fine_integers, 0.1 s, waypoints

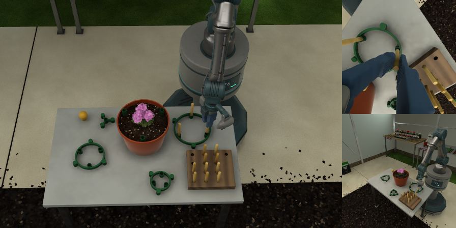R 383 -227 115, 0 0 -100, 99 12 0, 10. Base. Camera 1254 -840 1657, -52 25 -82, 42 91 2
38309,-22714,11524,-20779,-23519,-21,1025,0,0,0

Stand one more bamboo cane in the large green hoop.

38381,-22680,10044,-20686,-23699,6,28,-3,-1,-1
